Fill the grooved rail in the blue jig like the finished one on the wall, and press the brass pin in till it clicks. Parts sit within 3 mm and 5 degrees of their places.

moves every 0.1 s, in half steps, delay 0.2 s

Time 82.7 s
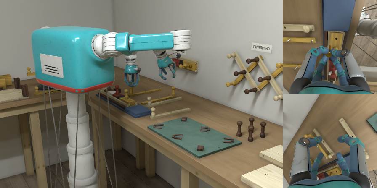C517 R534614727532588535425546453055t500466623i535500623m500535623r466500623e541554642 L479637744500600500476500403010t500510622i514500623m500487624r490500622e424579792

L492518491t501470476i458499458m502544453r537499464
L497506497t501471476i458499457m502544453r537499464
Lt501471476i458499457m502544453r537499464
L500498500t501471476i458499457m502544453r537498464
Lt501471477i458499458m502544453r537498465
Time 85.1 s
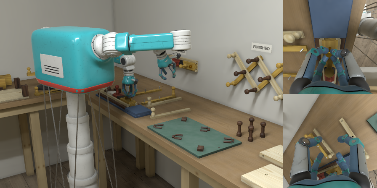C517 R534614727532588535425546453055t500466623i535500623m500535623r466500623e541554642 L477650741501600502474502403010t500510623i513500623m500487624r490500622e423586788

L497538503t500462459i454500438m500547435r543500440
L499526504i454500437
L497520503i454500438
Lt500463460r542500441
L499520502
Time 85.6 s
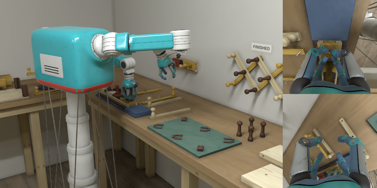C517 R533614727533588535425546453055t500466623i535500623m500535623r466500623e541554642 L477654741501600502474502404009t500509622i513500622m500487623r491500621e423588788

hold
hold
L499512502
L499504502
L499500502
L499496502
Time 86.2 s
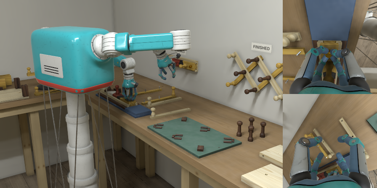C517 R534614727532588535425546453055t500466623i535500623m500535623r466500623e541554642 L477654741501600502474502403009t500509621i513500622m500487623r491500621e423588788

L499494502
Lt500464464i454500442m500547439r542500445
hold
Lt500463461i454500438m500547435r542500441
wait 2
L498498501t500477483i466500474m500535473r530500475
Lt500500501i499500500m500501500r501500500
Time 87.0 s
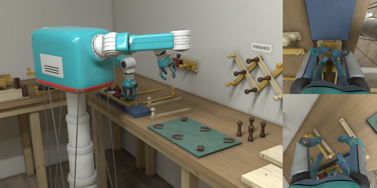C517 R534614727532588535425546453055t500466623i535500623m500535623r466500623e541554642 L477654741501600502474502403009t500509621i514500622m500487623r491500621e423588788

Lt500501500i501500500m500499500r499500500
L498500499t500502499i502500499m500498499r498500499
Lt500503499i502500499m500497499r498500499
L498496499t500508499i507500499m500492499r492500500
L498472499t500517501i515500500m500486500r482500501
L496446499500500494500t500513501i512500500m500489500r485500501
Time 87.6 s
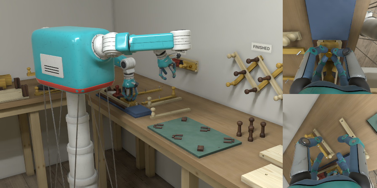C517 R534614727532588535425546453055t500466623i535500623m500535623r466500623e541554642 L477654741500600502474502403018t500514622i517500623m500483623r487500621e423588788

L484428499499500475500i506500501
L467416498498500458500r497500501e455480566
L452414500497502449500r499500501e439490571
L446420500497502449500
L452438498498500464500
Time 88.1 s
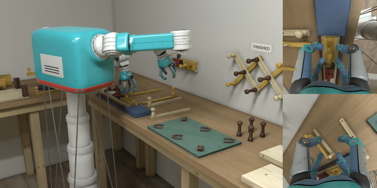C517 R534614727532588535425546453055t500466623i535500623m500535623r466500623e541554642 L473637742523597501475507403044t500528623i529500623m500471623r472500623e415582801

L468458497498500485500
L484474497499500496500
L492486498
hold
hold
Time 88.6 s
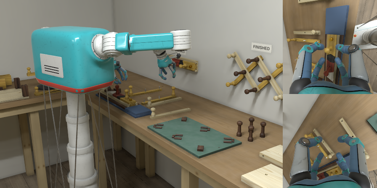C517 R534614727532588535425546453055t500466623i535500623m500535623r466500623e541554642 L465625742544590499477510403044t500528623i529500623m500471623r471500623e408580807

hold
hold
hold
hold
hold
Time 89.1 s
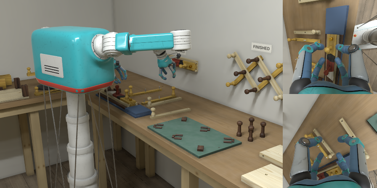C517 R534614727532588535425546453055t500466623i535500623m500535623r466500623e541554642 L465625742544590499477510403044t500528623i529500623m500471623r471500623e409580807

hold
hold
hold
hold
hold
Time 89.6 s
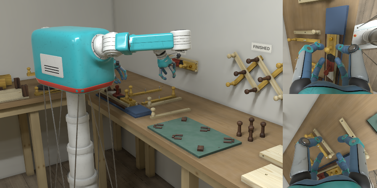C517 R534614727532588535425546453055t500466623i535500623m500535623r466500623e541554642 L465625742544590499477510403044t500528623i529500623m500471623r471500623e409580807

done
